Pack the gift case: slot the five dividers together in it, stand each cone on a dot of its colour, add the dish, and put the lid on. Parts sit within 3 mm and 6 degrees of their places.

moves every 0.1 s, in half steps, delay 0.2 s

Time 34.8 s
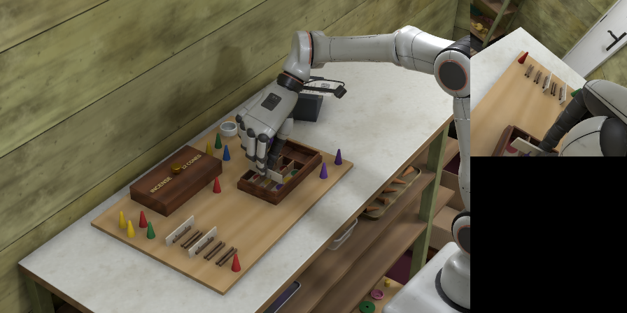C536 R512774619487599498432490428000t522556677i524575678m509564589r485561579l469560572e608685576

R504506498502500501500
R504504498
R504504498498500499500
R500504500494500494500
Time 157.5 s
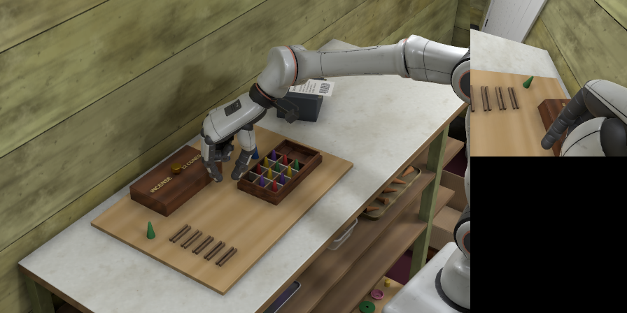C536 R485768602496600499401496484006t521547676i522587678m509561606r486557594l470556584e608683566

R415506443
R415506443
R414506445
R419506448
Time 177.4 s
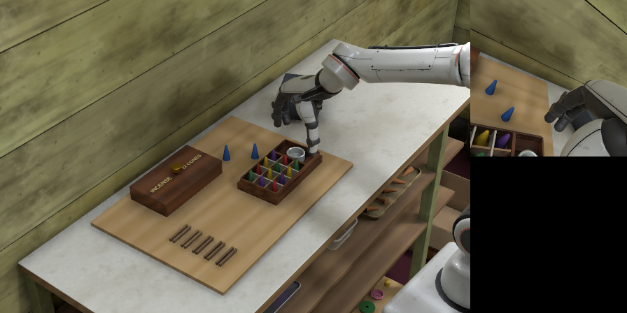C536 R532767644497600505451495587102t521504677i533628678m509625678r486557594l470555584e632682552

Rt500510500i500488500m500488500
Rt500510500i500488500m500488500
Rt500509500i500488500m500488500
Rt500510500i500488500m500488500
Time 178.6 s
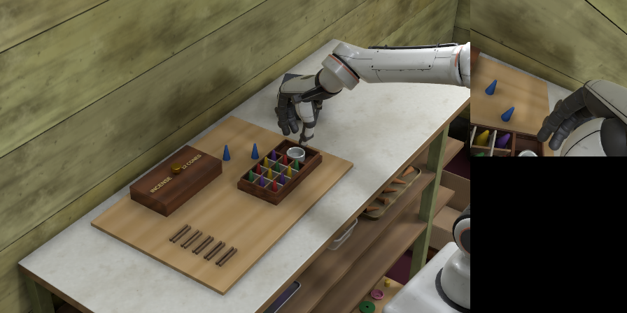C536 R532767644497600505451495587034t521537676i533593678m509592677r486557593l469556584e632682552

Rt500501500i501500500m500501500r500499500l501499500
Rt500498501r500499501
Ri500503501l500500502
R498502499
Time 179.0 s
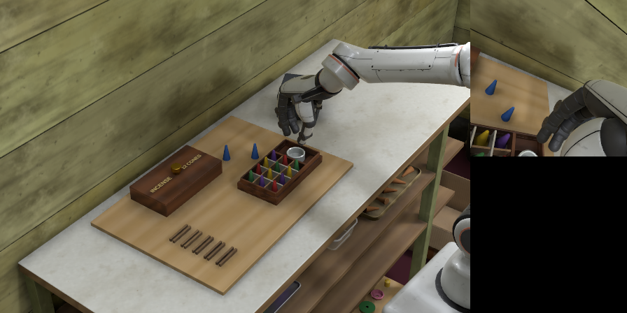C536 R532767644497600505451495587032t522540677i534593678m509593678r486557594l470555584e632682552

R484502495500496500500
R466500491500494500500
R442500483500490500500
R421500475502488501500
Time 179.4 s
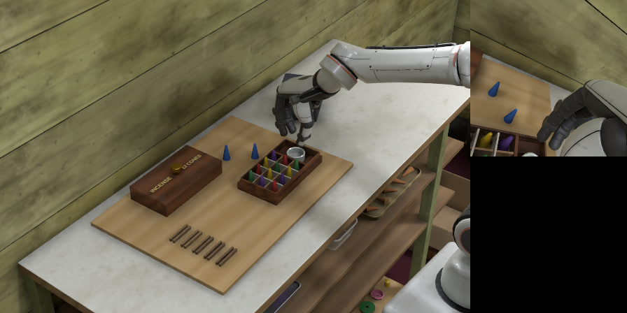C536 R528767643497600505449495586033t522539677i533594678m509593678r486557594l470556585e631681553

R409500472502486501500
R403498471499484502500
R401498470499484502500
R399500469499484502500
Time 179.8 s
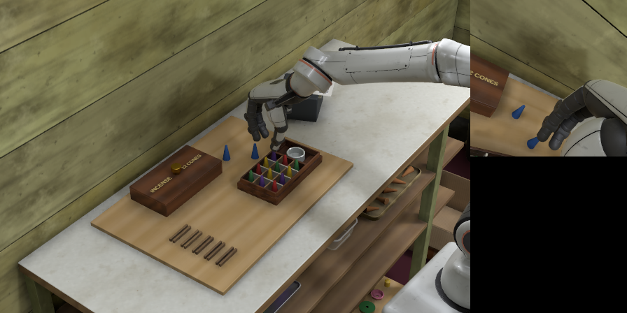C536 R509766637498600505440495580033t522539677i533594678m509593678r486557594l470556585e621681560

R401500470501484503500
R401498470501484503500
R401498470500484504500
R401498470498484503500
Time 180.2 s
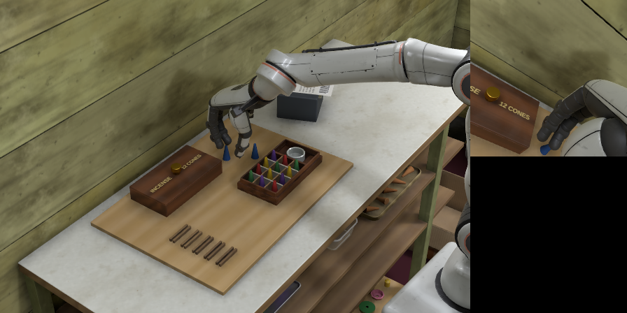C536 R487766630498600505431495572033t522539677i533594678m509593678r486557594l470556585e607684566

R406498470499484502500
R417498475501486503500
R434498481500490504500
R458498488500494504500
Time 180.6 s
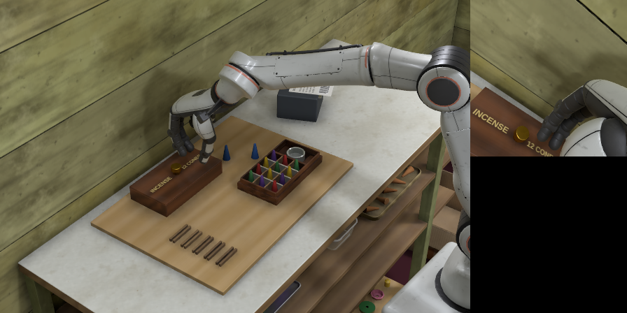C536 R466766624498600504423496564033t522539677i533594678m509593678r486557594l470556585e592689569

R481498493500496504500
R497498498
hold
hold
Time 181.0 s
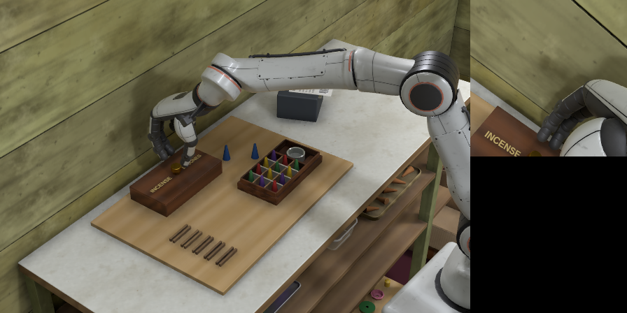C536 R460766622496600504421495561033t522539677i533594678m509593678r486557594l470556585e588691570

hold
hold
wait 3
R503512499
R503526499
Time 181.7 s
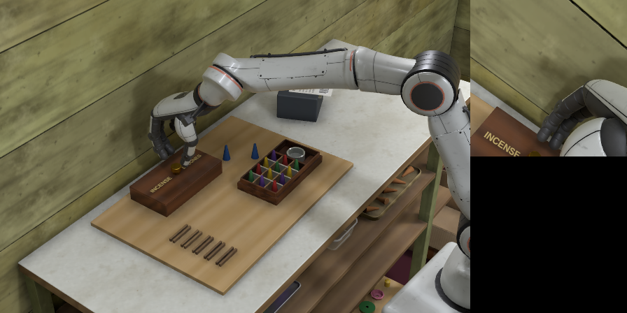C536 R460766622496600504421495561033t522539677i533594678m509593678r486557594l470556585e589690570

R503534499
R503530499
R503518499
R503506499
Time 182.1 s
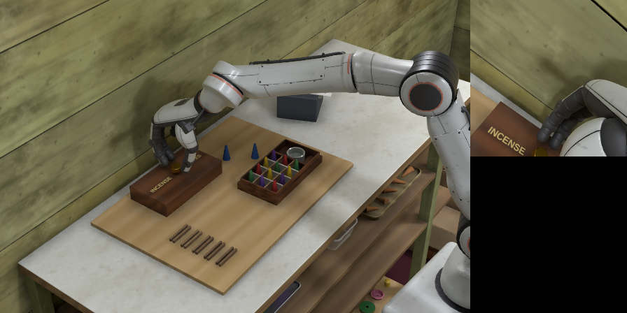C536 R460772622496600504421495561033t522539677i533594678m509593678r486557594l470556585e588691570

hold
R503500499
Rt500504500i500497500m500498500
R503502499t500507500i500495500m500496500
Ri500495500m500496500
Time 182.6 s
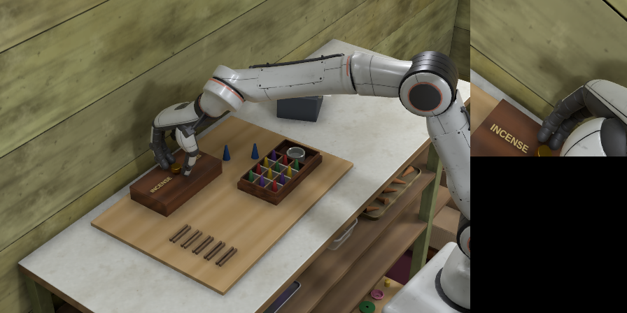C536 R460772622496600504421495561032t522540677i533593678m509593678r486557594l470556585e588691570

Rt500505500i500495500m500495500
Rt500505500i500495500m500496500
Rt500505500i500494500m500495500
Rt500501500i500499500m501500500
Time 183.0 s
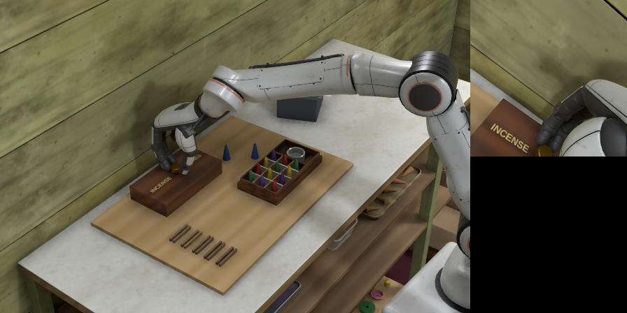C536 R460773622496600504421495561019t522547677i534587678m509587678r486557594l470556585e588691570

Rt500509497i499496498m500496498r500501498l500500498
Rt501519493i498492496m500492496r500500496l501500496
Rt502525491i498488496m499488495r500500496l501501496
R502500501r500500496l501501496
Rr500500496l501501496
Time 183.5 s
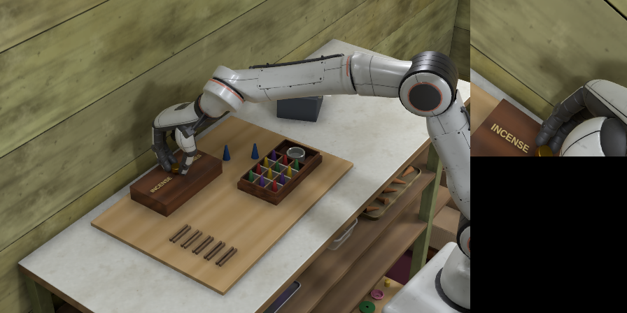C536 R460773622496600503421495561015t522549676i533585678m509587678r486557591l470556582e588691570

R503498499r500500496
R504484500r500501496l500501497
R509466501r500501496l500501497
R526446504
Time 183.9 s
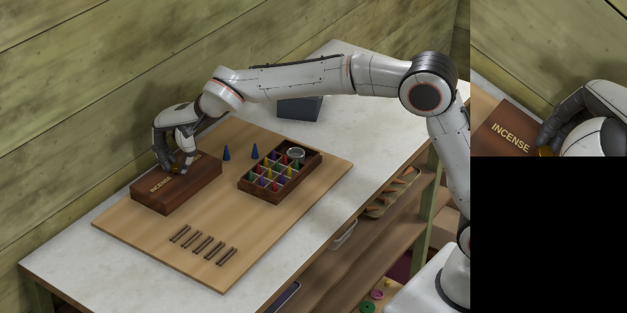C536 R460772622496600503421495561014t522550676i534584678m509586678r486557586l470557578e588691570

R547436508r499501496l500501497
R572446509
R591466512
R599484514498498499500r500502499l500501499
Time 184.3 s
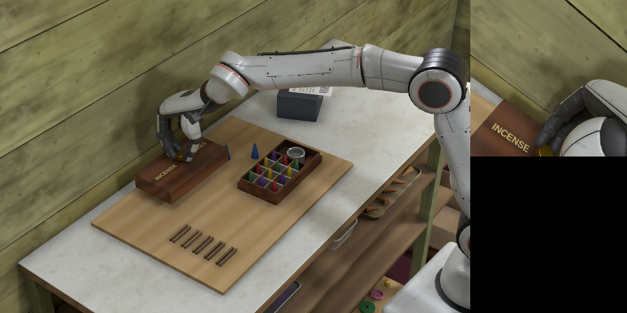C536 R467761623495600504421494561014t522550676i534584678m509586678r486558582l469558574e598686568

R602492513
R602494513
R602494513t503523492m500488495r499502499
R602496513499498497500
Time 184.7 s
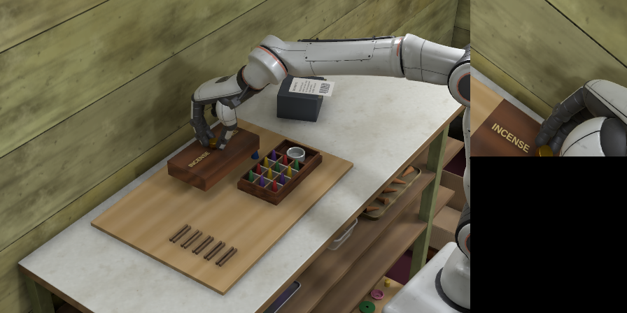C536 R488757626495600503421494560014t522550676i534584678m509586678r486560580l469560573e616682562

R604498515
R595500514
R586504513499498497500
R565510509
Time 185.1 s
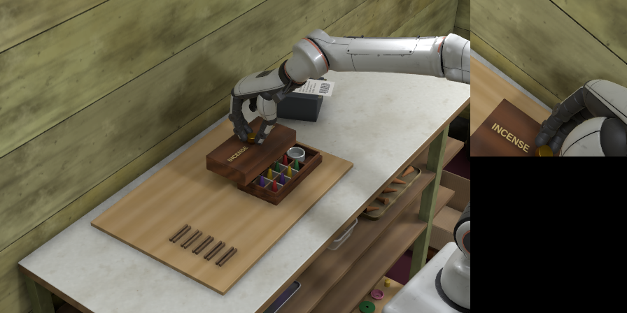C536 R513756629494600503420493560014t522550676i534584678m509586678r485561580l469560572e631681554

R541514506
R518510502
hold
hold
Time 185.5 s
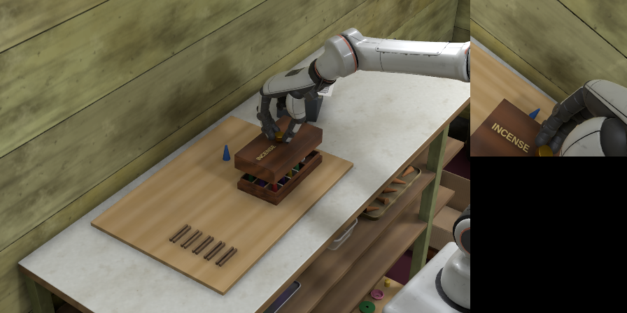C536 R522758631495600503419494559014t522550676i534584678m509586678r485561580l469560572e635682549

hold
R502502501
hold
R500508500
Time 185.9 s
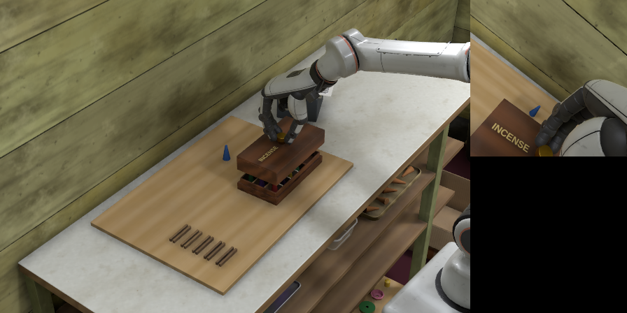C536 R522758631496600503419495559014t522550676i534584678m509586678r485561580l469560572e635682550

R498518499502498501500
R498524499
R501526498
R501520498
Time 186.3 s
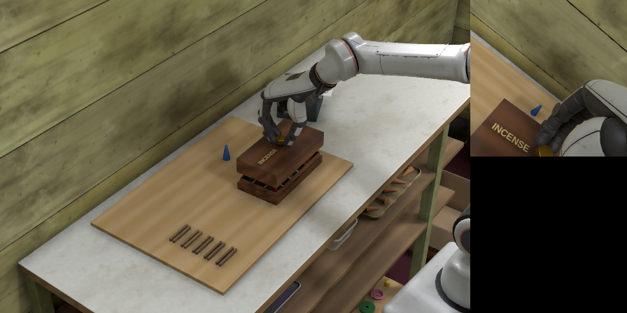C536 R522761631495600504419494558014t522550676i534584678m509586678r485561580l469560572e635682550

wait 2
R502500501
hold
R502504501
R500508500
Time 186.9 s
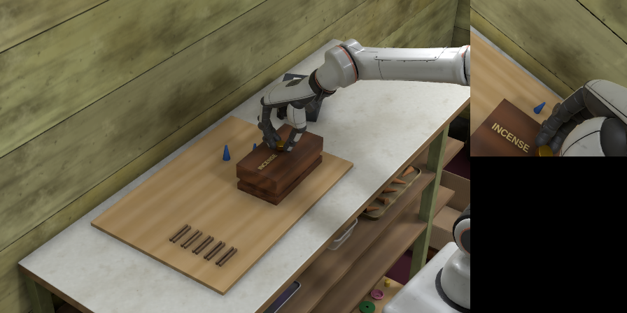C536 R522764631495600504419494558014t522550676i534584678m509586678r485561580l469560572e634682550

R501514498501500498500
R501516498
R502514501
R502512501
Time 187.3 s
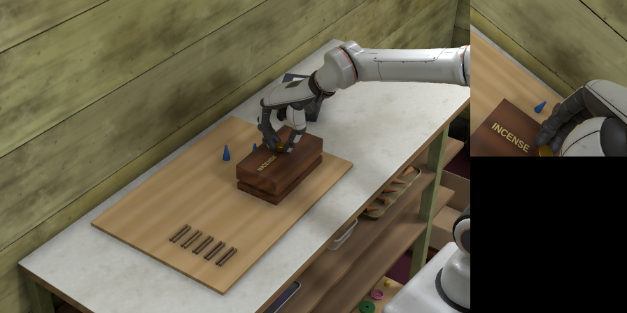C536 R522766630496600504419494558014t522550676i534584678m509586678r485561580l469560572e634682551

R502510501
hold
R500504500
hold
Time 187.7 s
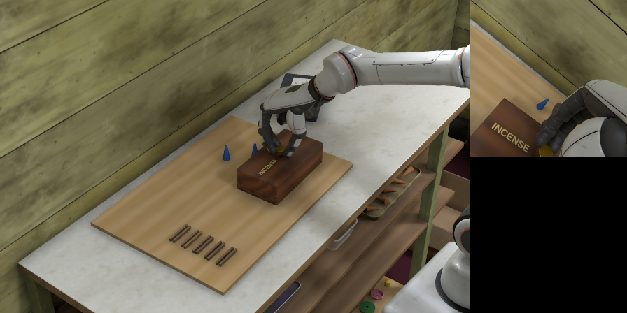C536 R522768631496600504419494558014t522549676i534584678m509586678r485561580l469560572e633682551

hold
R500506500t501512496i499495498m499494497
Rt499500500i500499500m500499500
Rt500499500i500501500m500501500
Rt500499500i500502500m501502500
Rt500499500i500503500m500502500
Rt500498500i500503500m500503500
Rt500493500i500507500m500507500r500497504l501497503
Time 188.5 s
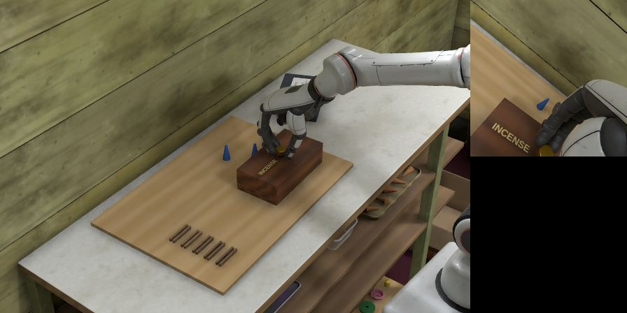C536 R522768631496600504419494558020t521546677i534586678m509589678r485561580l469560572e633682551

Rt500492500m500506500r501496505l500498504
R500504500t500495500m500502500r500498509l501497508
Rt500499500i500502500r500499506l501499505
hold
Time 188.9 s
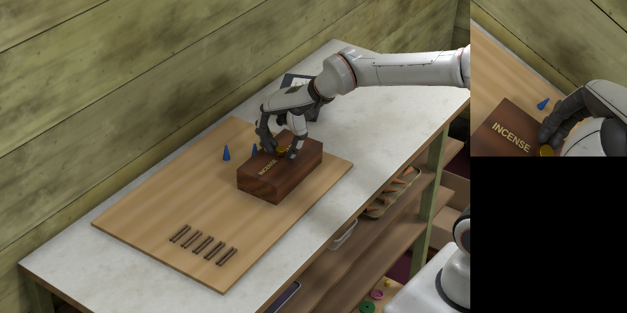C536 R522768631496600504419494558033t521539677i534592678m509595678r486557585l469557577e633682551

Rr500500503l501500502
Rr500500503l500500502
Rr500500503l500500502
R500494500t500494500i500506500m500506500r500500503l500500502
R500480500t501487499i500511500m500512500l501500502
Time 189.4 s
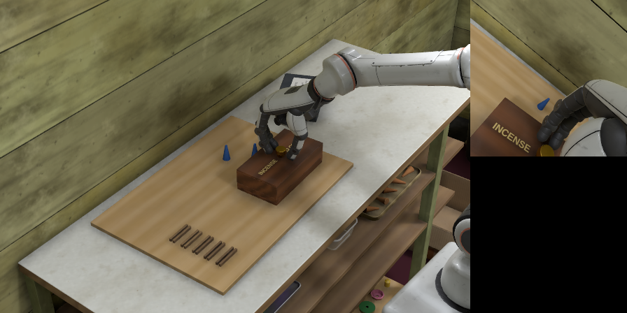C536 R522768630496600504419494558033t521539677i534593678m509593678r486557591l469556582e633682551

R503458502t500484500i500516500m500516500
R507436507t500487500i500514500m500514500l501499501
R517424522m500508500
R530430539
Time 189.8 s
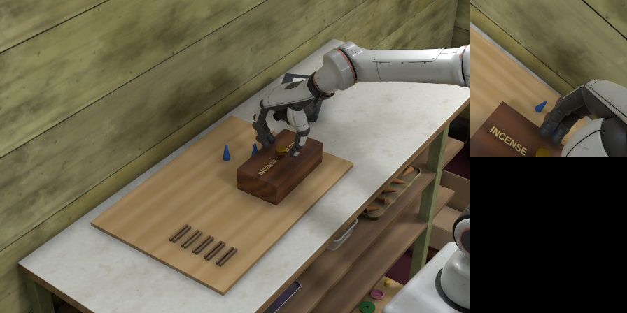C536 R522762631496600504419494558061t521525676i534607678m509608678r486557594l470556584e635682550

R541444556
R550456568
R551470569
R547476562
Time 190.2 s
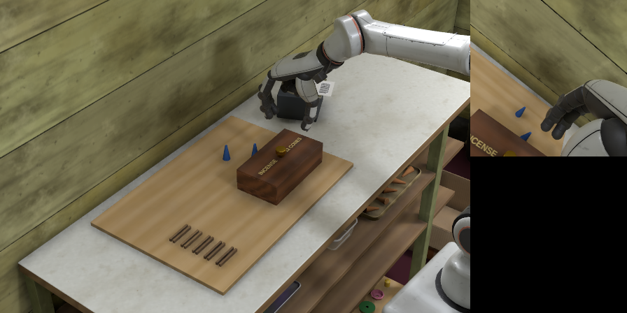C536 R529747640496600505419494558071t521521677i534613678m509613678r486557594l470555584e633682549

R539482552500500500500
R527488536
R515496518
R506498506
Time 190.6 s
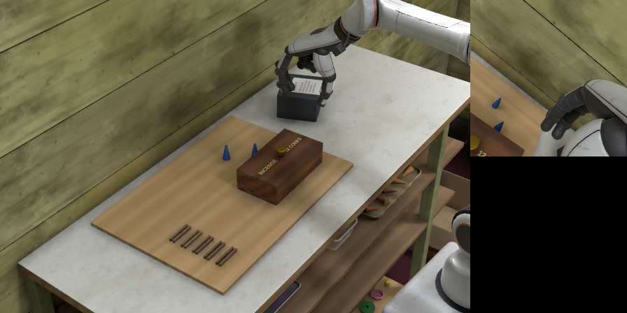C536 R538742653495600504419494558071t521521677i534613678m509613678r486557594l470555584e630681551

hold
hold
hold
hold
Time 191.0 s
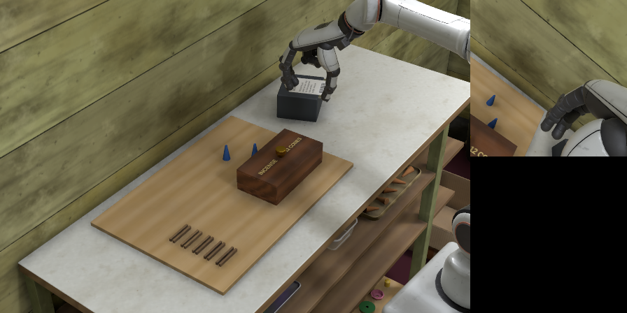C536 R539741655496600504419494558071t521521677i534613678m509613678r486557594l470555584e630681551

hold
hold
hold
hold
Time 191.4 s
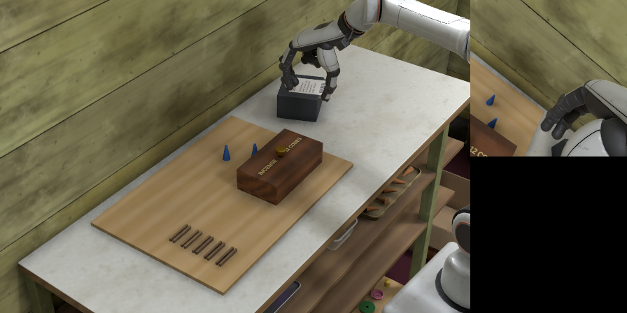C536 R539741655496600504419494558071t521521677i534613678m509613678r486557594l470555584e630681551

hold
hold
hold
hold
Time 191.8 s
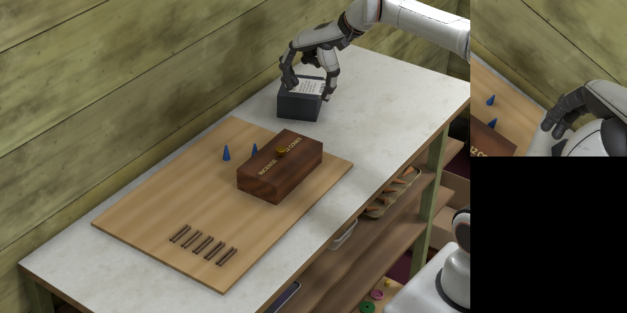C536 R539741655496600504419494558071t521521677i534613678m509613678r486557594l470555584e630681551

done
